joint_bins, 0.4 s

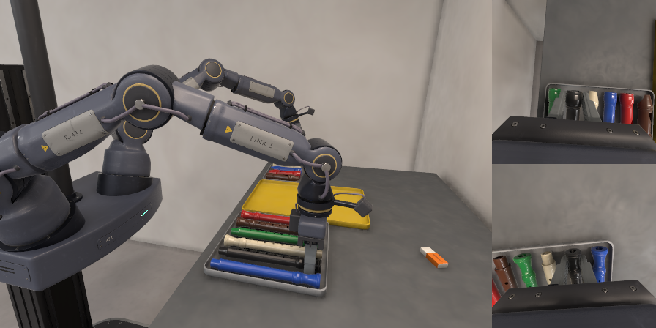R joints -19 72 -13 45 -8 69 18, 643 -48 20, -1 -1 -100, -1 -100 1, 21. L joints 48 46 13 50 -12 56 -41, 551 621 74, 36 -1 -93, -1 -100 0, 29. Torso joints 524. Camera 661 -582 401, -26 92 -30, 96 28 0

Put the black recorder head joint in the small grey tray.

128 128 128 128 128 128 128 84 128 129 128 127 128 129 128 1 128
